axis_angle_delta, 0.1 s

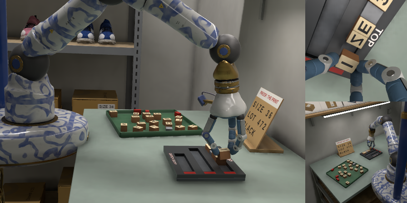R 593 -244 67, 15 -1 -99, 99 -1 15, 19, tips 0 -36 146, 7 4 147, -7 4 147. Base. Camera 259 -1115 372, 14 97 -21, 99 -14 5

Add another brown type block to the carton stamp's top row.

position: 0.0 0.1 -0.6; rotation: 0.51 -0.76 -0.41 1.2; gripper: 0.4; thumb: 0.0 0.7 -0.2; index: -0.2 -0.4 -0.2; middle: 0.2 -0.5 -0.2
